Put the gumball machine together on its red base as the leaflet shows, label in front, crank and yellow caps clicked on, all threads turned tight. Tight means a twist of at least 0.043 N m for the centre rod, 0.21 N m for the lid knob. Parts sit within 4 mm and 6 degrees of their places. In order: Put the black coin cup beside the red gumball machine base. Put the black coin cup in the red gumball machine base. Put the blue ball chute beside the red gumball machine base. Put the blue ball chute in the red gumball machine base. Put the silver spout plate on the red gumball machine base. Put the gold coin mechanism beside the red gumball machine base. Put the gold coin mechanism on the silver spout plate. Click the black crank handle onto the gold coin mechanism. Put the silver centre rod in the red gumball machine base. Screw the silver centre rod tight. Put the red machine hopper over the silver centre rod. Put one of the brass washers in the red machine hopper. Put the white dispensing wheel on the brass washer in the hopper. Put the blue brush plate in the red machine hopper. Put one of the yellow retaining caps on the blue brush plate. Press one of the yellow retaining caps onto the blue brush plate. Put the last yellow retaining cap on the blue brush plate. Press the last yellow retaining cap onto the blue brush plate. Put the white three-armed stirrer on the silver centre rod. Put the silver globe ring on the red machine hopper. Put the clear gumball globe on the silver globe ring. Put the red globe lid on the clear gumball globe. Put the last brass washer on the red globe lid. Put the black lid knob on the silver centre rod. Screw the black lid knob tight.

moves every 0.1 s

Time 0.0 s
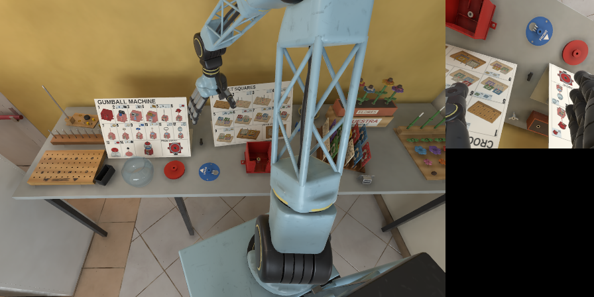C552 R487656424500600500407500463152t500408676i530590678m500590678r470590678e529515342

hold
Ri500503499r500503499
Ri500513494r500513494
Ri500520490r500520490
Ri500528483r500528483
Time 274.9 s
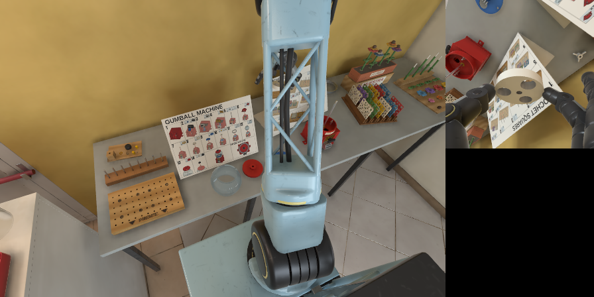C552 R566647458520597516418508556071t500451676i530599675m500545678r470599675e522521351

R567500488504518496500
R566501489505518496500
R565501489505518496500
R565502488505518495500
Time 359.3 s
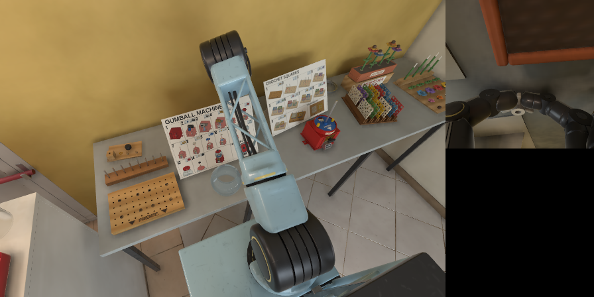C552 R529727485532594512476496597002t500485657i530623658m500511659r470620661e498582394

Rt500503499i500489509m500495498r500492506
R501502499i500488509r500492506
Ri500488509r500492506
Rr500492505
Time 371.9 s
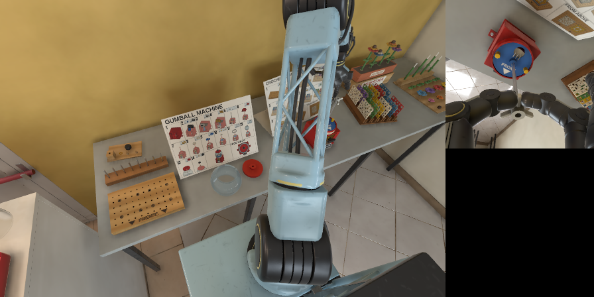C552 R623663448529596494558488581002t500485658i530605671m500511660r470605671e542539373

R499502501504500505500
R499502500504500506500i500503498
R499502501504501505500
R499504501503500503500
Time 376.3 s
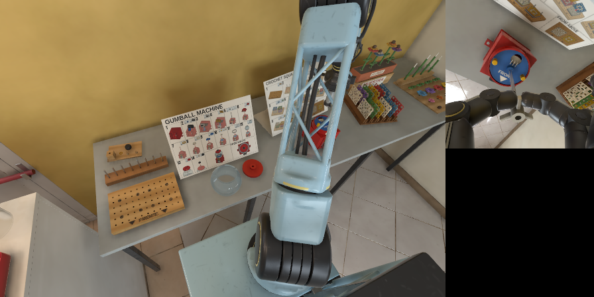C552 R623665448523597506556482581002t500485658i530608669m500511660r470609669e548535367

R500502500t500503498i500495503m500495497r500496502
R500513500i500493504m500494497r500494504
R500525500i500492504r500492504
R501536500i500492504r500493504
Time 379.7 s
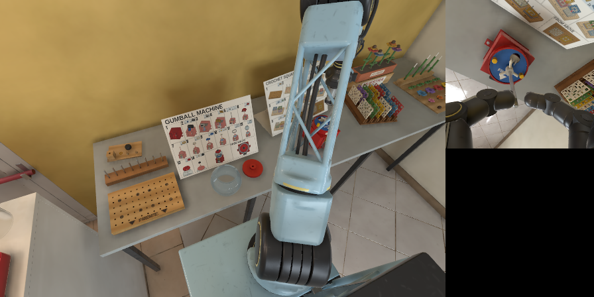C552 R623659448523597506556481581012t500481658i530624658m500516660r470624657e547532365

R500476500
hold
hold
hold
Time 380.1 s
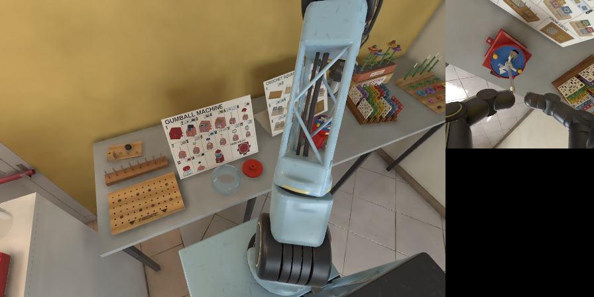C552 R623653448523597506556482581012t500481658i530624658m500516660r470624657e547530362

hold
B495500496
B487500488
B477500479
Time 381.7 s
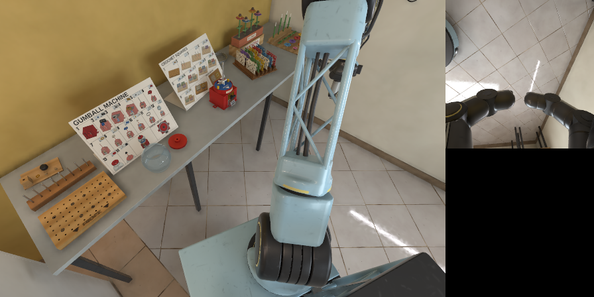C552 R624654448523597506556482581012t500481658i530624658m500516660r470624657e547531363

B438503447
B444503451
B450503455
B458502463
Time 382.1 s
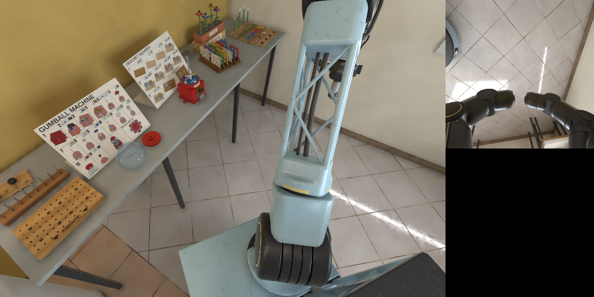C552 R624654448523597506556482581012t500481658i530624658m500516660r470624657e547531363

R498500501 B467501473
B477501481
B487501488
R499500501 B497501494
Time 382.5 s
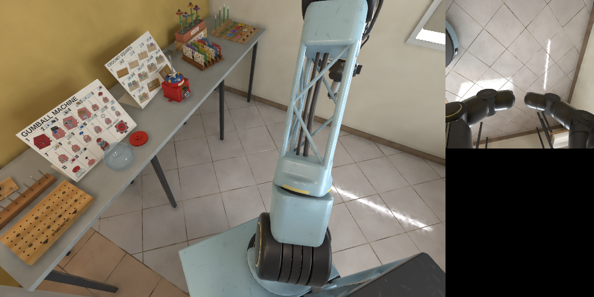C552 R623653448523597506556482581012t500481658i530624658m500516660r470624657e547531363

B506501495
B514501491
B521500485
B528500480
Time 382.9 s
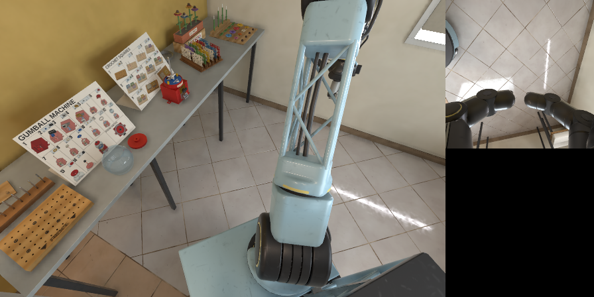C552 R623653448523597506556482581012t500481658i530624658m500516660r470624657e546530363

R501500500 B535500476
B542499472
B548499467
B553498465
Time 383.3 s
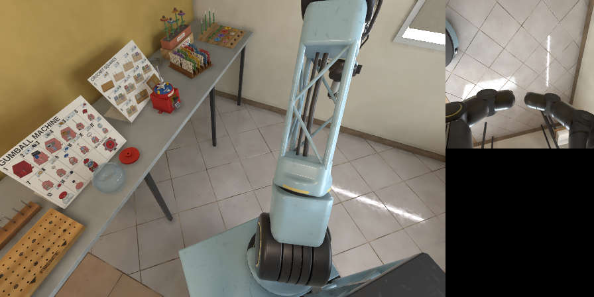C552 R623653448523597506556482581012t500481658i530624658m500516660r470624657e547530363

B558498463
R501500500 B564498461
B568497459
B571497456
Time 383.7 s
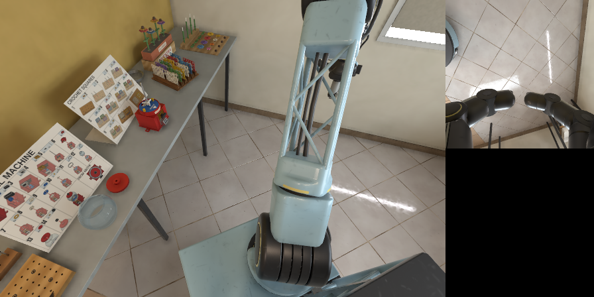C552 R623653448523597506556482581012t500481658i530624658m500516660r470624657e547531363

B573497455
B575496455
R500500500 B577496454
B577496456
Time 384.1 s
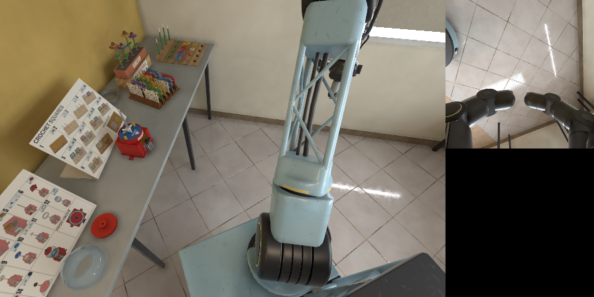C552 R624653448523597506556482581012t500481658i530624658m500516660r470624657e547531363

B576496457
B575496457
B574497459
B571497460
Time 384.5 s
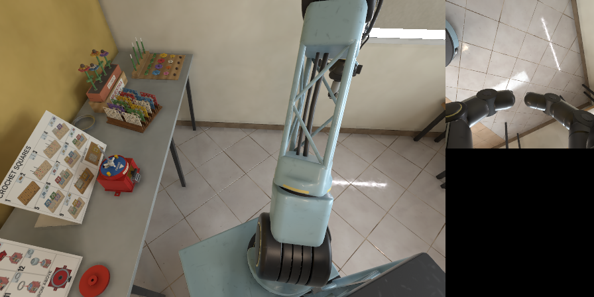C552 R624653448523597506556482581012t500481658i530624658m500516660r470624657e547531362

B567497461
B563497463
B559498467
B553498471
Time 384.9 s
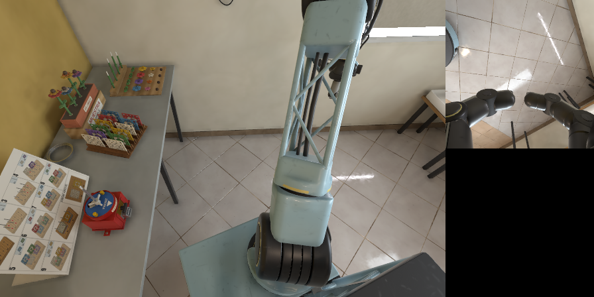C552 R624654448523597506556482581012t500481658i530624658m500516660r470624657e547531362

B547498473
B541498476
B535499482
R498500500 B528499487
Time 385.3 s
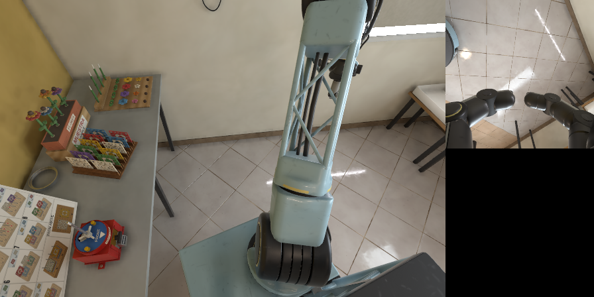C552 R624654448523597506556482581012t500481658i530624658m500516660r470624657e547531362

B520499489
R500499499 B513499492
hold
hold
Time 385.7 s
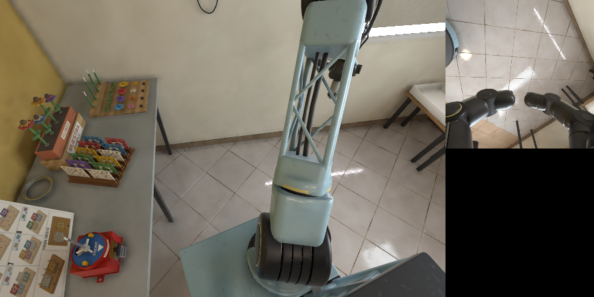C552 R623654448523597506556482581012t500481658i530624658m500516660r470624657e547531362

hold
hold
hold
hold
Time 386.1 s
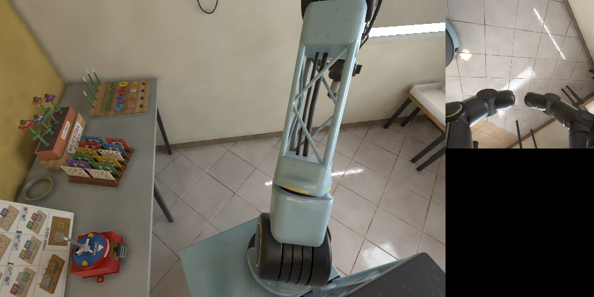C552 R623654448523597506556482581012t500481658i530624658m500516660r470624657e547531362

hold
hold
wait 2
Rt500497503m500503503 B500500500
Rt500482515m500518514
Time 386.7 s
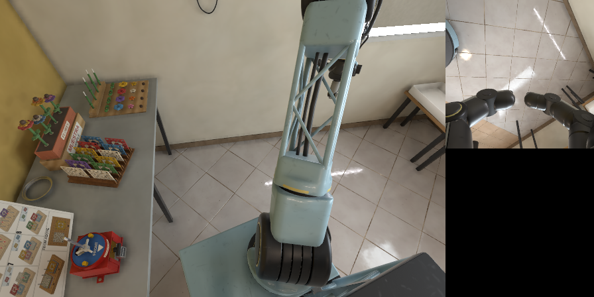C552 R623653448523597506556482581013t500481658i530624658m500517660r470624657e547531363

Rt500459521m500545521
Rt500441516m500560515
Rt500446506m500554504
Rt500461498m500533497
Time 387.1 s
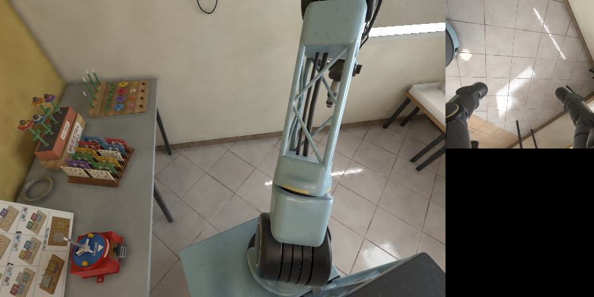C552 R623653448523597506556482581125t500428680i530624658m500576681r470624657e547531363

Rt500479496
Rt500491497
hold
R491501498500498500500t500502499m500497499
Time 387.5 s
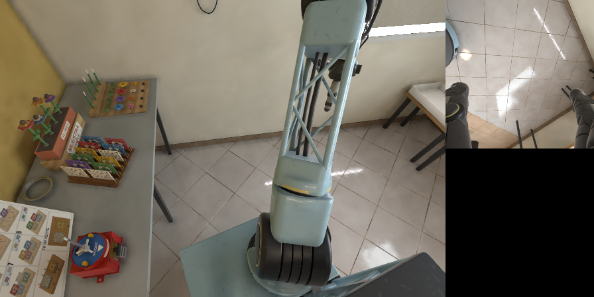C552 R623653448523597506556482581152t500408677i530624658m500590678r470624657e547531363

R476504494499493501500t500506499m500493499
R458506490498488502500t500509499m500491499
R446507486498485502500t500505501m500496502
R439508484498483503500t500513503i500498502m500479504r500496504
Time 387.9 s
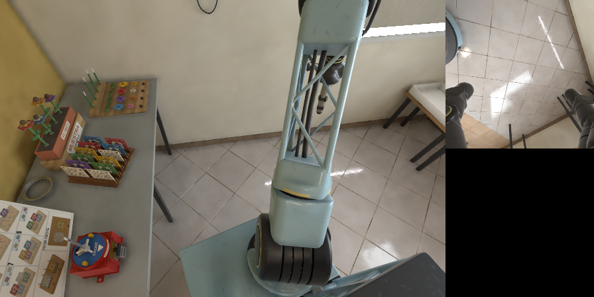C552 R608656445520598507544484589142t500416676i530624658m500582678r470624657e542526357

R435507482498482503500t500499500i500501499m500497500r500501500
R434506482498482503500t500501499i500501499
R433506482498482503500t500498499m500503499r500501499
R433506482498482503500t500513502i500498501m500480502r500498502
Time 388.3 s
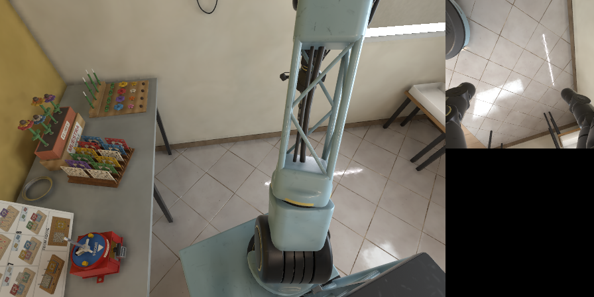C552 R581659438515598510520488597135t500418677i530623658m500576679r470623658e535519348

R434506482498482503500t500500499i500502498m500502499r500501499
R434506481498482503500t500499498i500504497r500502498
R434505482499481503500t500495498i500503497
R435504481499481503500i500503497r500503497
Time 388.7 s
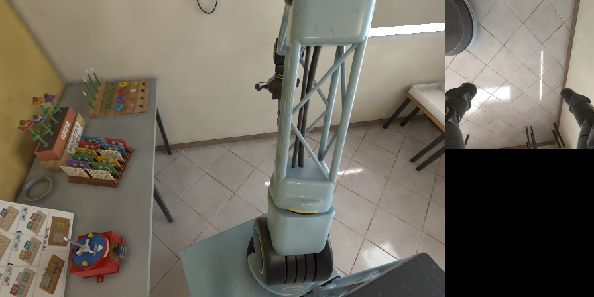C552 R554661431509599511493490599133t500420676i530623658m500577678r470622659e530514340

R435504481500482503500
R434504481500482503500
R434504482500481502500
R434504482500481502500
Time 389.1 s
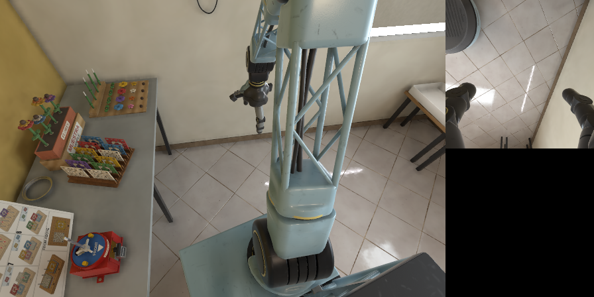C552 R526663423503599513468489594135t500420676i530624657m500578678r470622659e525511334

R434504482501482503500
R434504481501482503500
R435504481501482502500
R434504482501482502500
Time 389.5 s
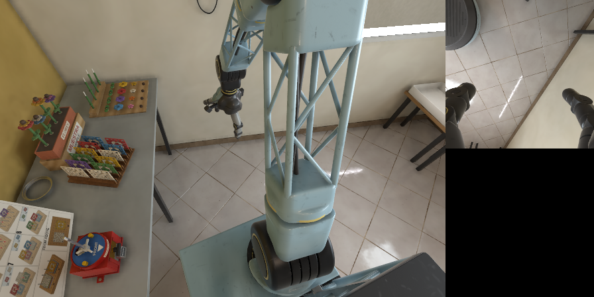C552 R499665416497599514444486582136t500419676i530624657m500578678r470622659e519510330

R434504481502481502500
R434504481503481502500
R434504482503482502500
R434503482503482502500
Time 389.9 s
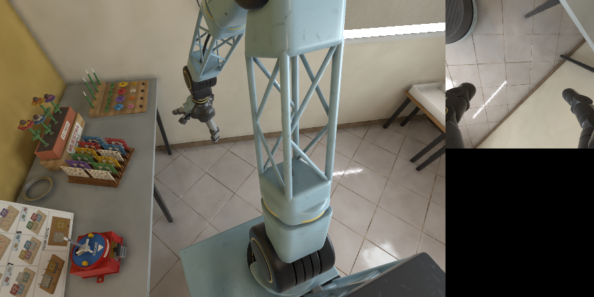C552 R471666408492598516425483564136t500419676i530624657m500578678r470622659e512511330

R434503482503481502500
R435503481503481502500
R435504482503482502500
R434505483504482502500
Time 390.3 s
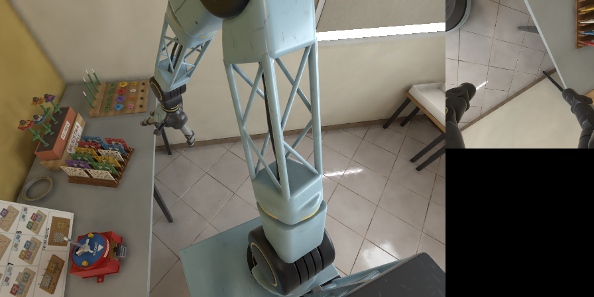C552 R443668401486597517411479541136t500419676i530624657m500578678r470622659e503513331

R434505482505482502500
R434504482505482502500
R434504482505482502500
R434504482505482501500
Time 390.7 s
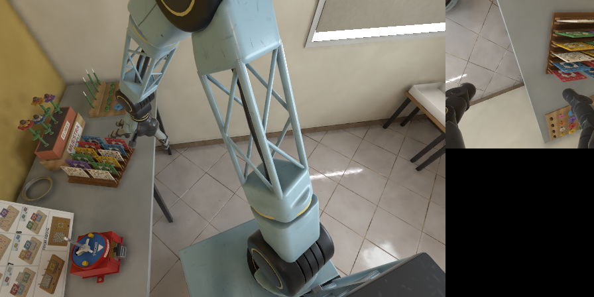C552 R416670394479596519404476515136t500419676i530624657m500578678r470622659e491518332

R434504482506482501500
R434504482506482501500
R435505483506482501500
R434506484506483501500
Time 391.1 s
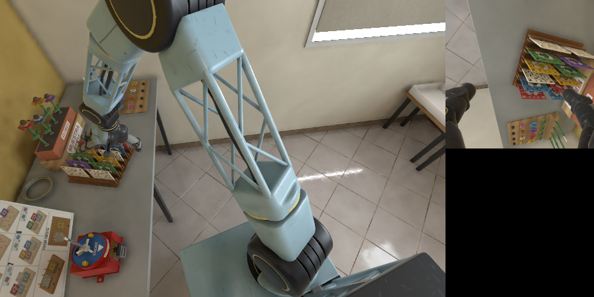C552 R388672387474594521404476488136t500419676i530624657m500578678r470622659e477524332

R434506483507483502500
R434506483507483502500
R434506483507482501500
R434507484508482501500
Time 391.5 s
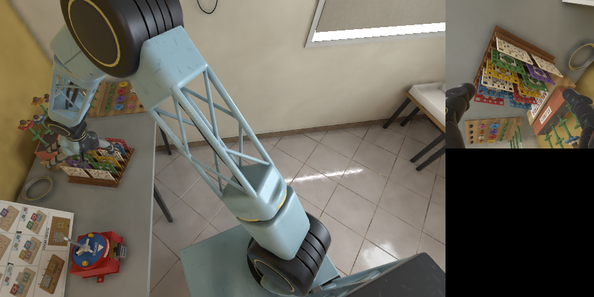C552 R361674380469592522410478463136t500419676i530624657m500578678r470622659e463534332

R434508485508483501500
R434508485508483501500
R434509487509483501500
R434512487509483501500
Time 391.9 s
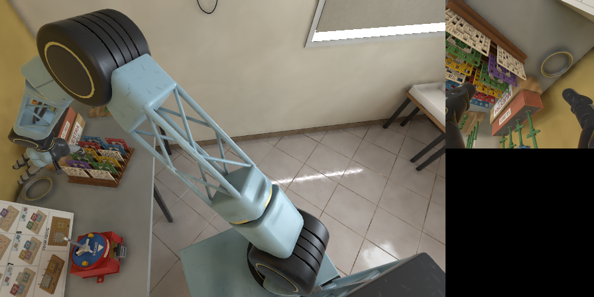C552 R333678374463590524422484439136t500419676i530624657m500578678r470622659e448547331

R434515486509484501500
R436519488509484501500
R438524490510484501500
R445529493509485501500
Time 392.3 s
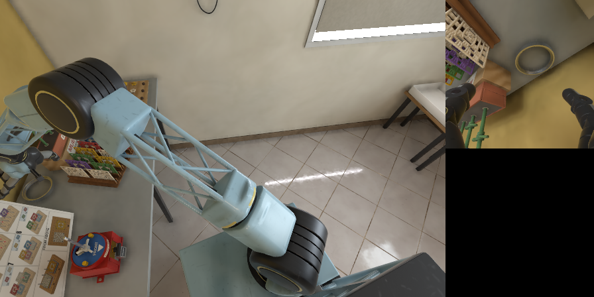C552 R306685369459587525438494421136t500419676i530624657m500578678r470622659e433566330

R454533495508487501500
R467536499506491502500
R479538501503495502500
R489537503
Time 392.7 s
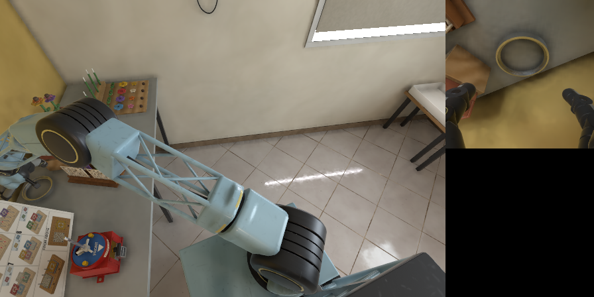C552 R291700367455585526450500413136t500419676i530624657m500578678r470622659e423587329

R496537505
R500529504
R502515503
hold
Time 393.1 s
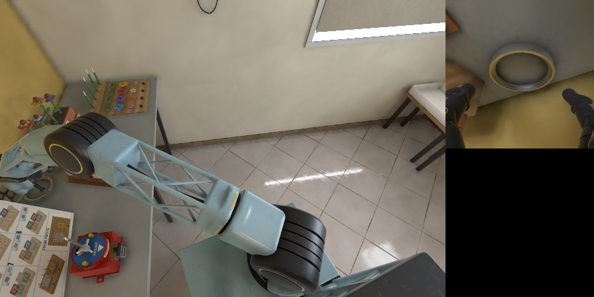C552 R290712368454585526450500413136t500419676i530624657m500578678r470622659e420595329

hold
hold
hold
hold
hold
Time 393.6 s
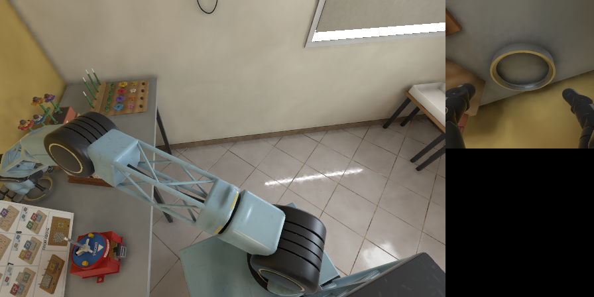C552 R290711368454585526450500413136t500419676i530624657m500578678r470622659e420595330

hold
R497510500
R493520500
R492525501
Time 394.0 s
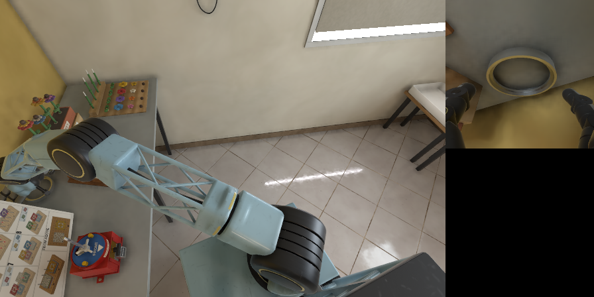C552 R288717368454585526450500413136t500419676i530624657m500578678r470622659e419600329

R493521503
R496516503
R498512502
R499507501
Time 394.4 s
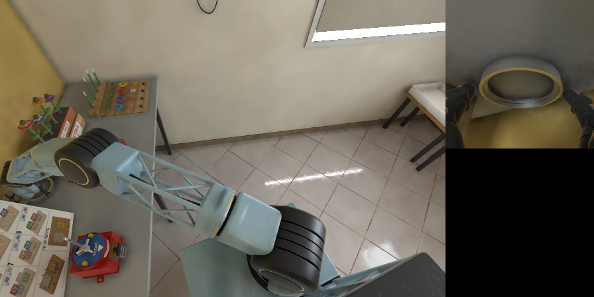C552 R287723369454585526450500413136t500419676i530624657m500578678r470622659e418608329

hold
hold
R500499500501500500500
hold
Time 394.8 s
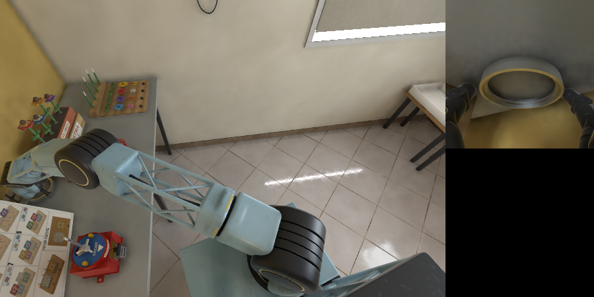C552 R286723369454585527450500413136t500419676i530624657m500578678r470622659e417609329

hold
hold
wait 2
R500500499
hold
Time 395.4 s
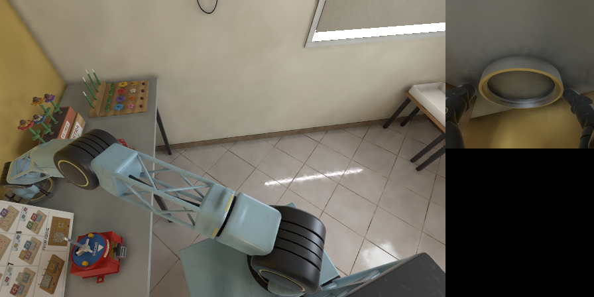C552 R286723369454585527450500413136t500419676i530624657m500578678r470622659e417609329

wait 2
Rt500504500m500496500r500502498
Rt500506500m500495500
Rm500495500
Rm500495500r500503497
Rm500495500
Rt500501500m500495500
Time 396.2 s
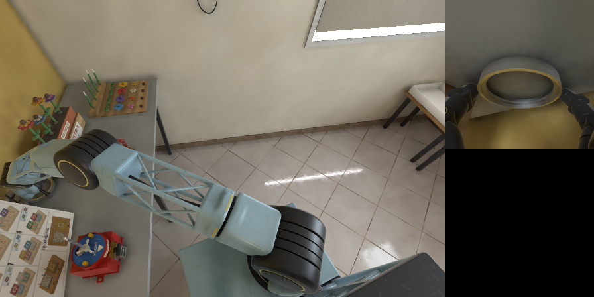C552 R286723369454585527450501413122t500425676i530624657m500570678r470621660e417609329

Rt500503500m500494500
Rt500504500m500494500
Rt500501500m500497501
Rt500503501i500497503m500493501r500502498
Rt500507501i500493506m500488501r500497502
Rm500488501r500494505
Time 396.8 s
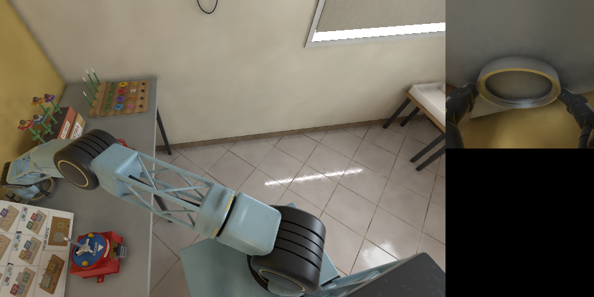C552 R286723369454585527450501413118t500426676i530622659m500567678r470618662e417609329

Rt500509501i500492506m500487501r500493505
Ri500492506r500495503
R500499500i500492506r500496503
Ri500492505r500493504
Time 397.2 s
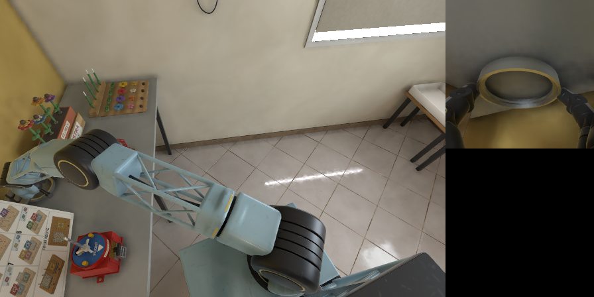C552 R286723369454585527450500413117t500427676i530614665m500567678r470610668e417609329

Ri500492505r500493504
R501496500i500492505r500496502
R502487500i500492505r500495502
R504476499i500492505r500495503
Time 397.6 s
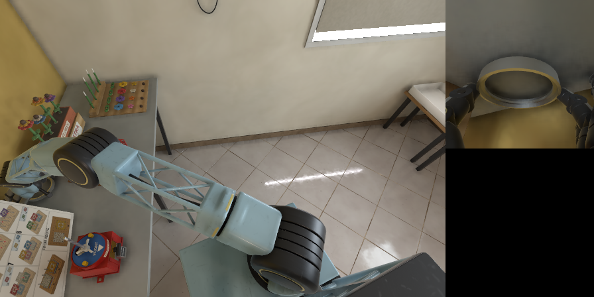C552 R287721369454585526450500413117t500427676i530606670m500567678r470603672e418607329

R507466499i500492505r500494503
R510461499i500493503r500495502
R512460499
R512461498499501499500r500497501
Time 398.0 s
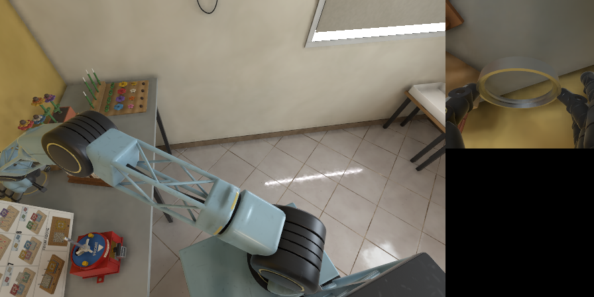C552 R290706369454584527450500413117t500427676i530597675m500567678r470596676e421591329

R513460498498504499500i500497501
R515456496495510497500
R518450492492519495500
R521445488490527494500
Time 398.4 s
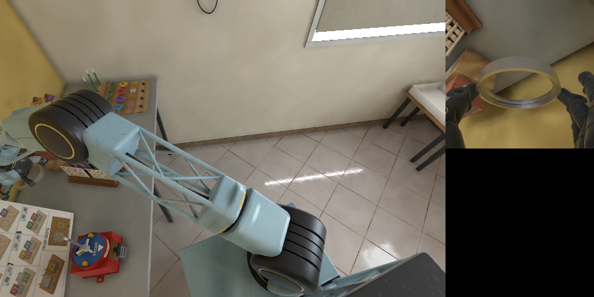C552 R296689367460587528438497421117t500427676i530595676m500567678r470595676e426577327

R526444483490531494500
R531445479491532493500
R536449474493533493500
R540455470495534493500
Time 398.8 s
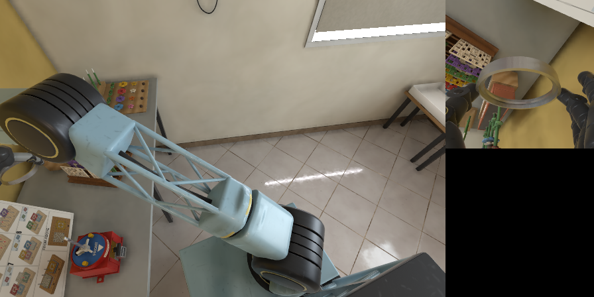C552 R309667359479593530410494456117t500427676i530595676m500567678r470595676e430562317

R544462467497534493500
R546467465498534493500
R549473463500534493500
R550477462502535493500
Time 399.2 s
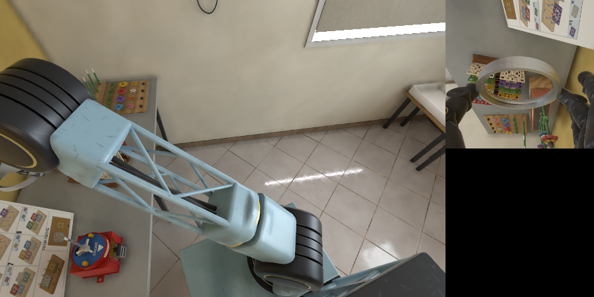C552 R328653345500595532400499503117t500427676i530595676m500567678r470595676e435549304

R551481460504534493500
R552484460506534493500
R552487460508533494500
R552490459510533494500
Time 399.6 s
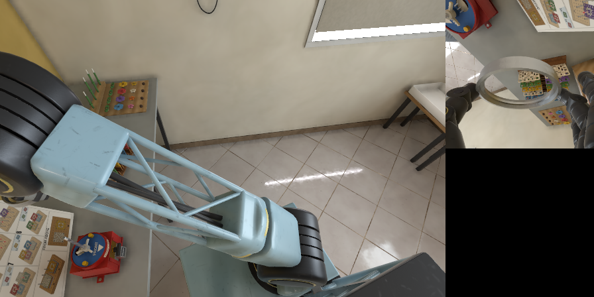C552 R349646329522592533413503549117t500427676i530595676m500567678r470595676e441540290

R552492457511532494500
R551494456510526494500
R549496454506517496500
R545505454503508497500
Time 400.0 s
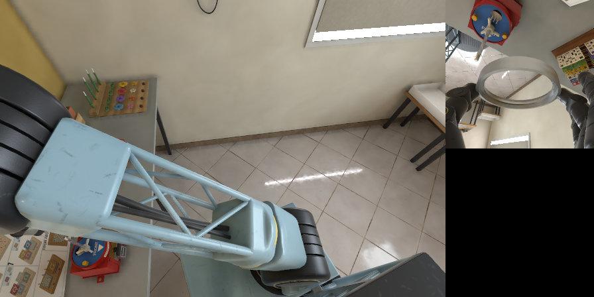C552 R370644311539586533436499577117t500427676i530595676m500567678r470595676e448533279

R539519456
R528536466
R513547481
R505552494
